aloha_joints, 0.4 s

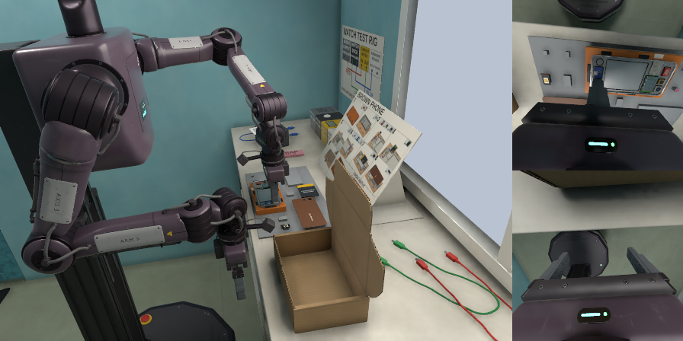R joints -30 0 -2 124 -22 -93 23, 292 -185 753, 0 0 -100, 0 -100 0, 110. L joints 90 18 -117 93 -63 -2 -17, 441 58 806, 0 0 -100, 4 100 0, 0. Torso joints 730. Base. Camera 276 -855 1395, 11 88 -47, 98 -17 -8
[1.568, 0.309, -2.041, 1.628, -1.103, -0.028, -0.298, 0.00, -0.529, -0.005, -0.034, 2.157, -0.382, -1.632, 0.409, 1.00, 0.730, 0.000, 0.000, 0.000]

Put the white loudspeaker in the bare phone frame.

[1.573, 0.316, -2.037, 1.644, -1.108, -0.031, -0.290, 0.00, -0.530, -0.006, -0.034, 2.158, -0.383, -1.632, 0.408, 1.00, 0.730, 0.000, 0.000, 0.000]
